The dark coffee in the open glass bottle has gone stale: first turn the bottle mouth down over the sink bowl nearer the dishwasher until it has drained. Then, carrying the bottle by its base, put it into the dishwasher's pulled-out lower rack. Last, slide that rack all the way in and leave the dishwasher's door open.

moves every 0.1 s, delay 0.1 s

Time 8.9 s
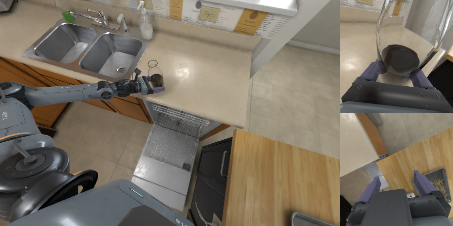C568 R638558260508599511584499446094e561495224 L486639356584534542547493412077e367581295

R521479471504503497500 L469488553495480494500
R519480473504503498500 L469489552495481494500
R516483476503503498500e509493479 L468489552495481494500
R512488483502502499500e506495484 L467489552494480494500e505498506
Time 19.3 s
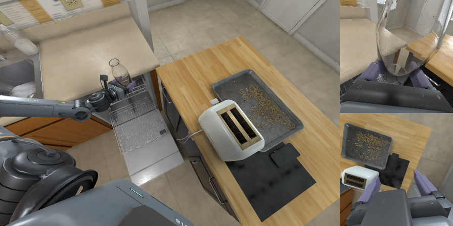C568 R651545242515597519580499440094e567491211 L439637356536538586592501461076e357561282

R500506500e500506499 L500506500e500506500
R500509500e500511498 L500509500e500509499
R500512500e501514499 L500511500e500512499
R500515500e500516500 L500514500e500514500
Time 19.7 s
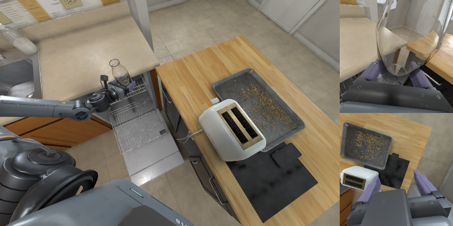C568 R651545242515597518580499440094e567491211 L439637356536538586592501461076e357561283

R500519500e500519500 L500518500e500518500
R500521500e500520501 L500521500e500521500
R500524501e499520503 L500523501e500523501
R500524501e499520504 L500523500e500523501
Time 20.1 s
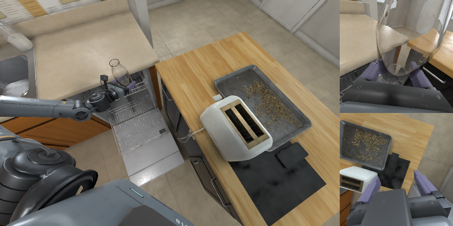C568 R651545242515597519580499440094e567491211 L439637356536538586592501461076e357561283

R500521500e499520501 L500520500e500520500
R500520499e500520500 L500519500e500519500
R499520500e500520500 L500519500e500519499
R499519500e500520500 L500518500e500519499
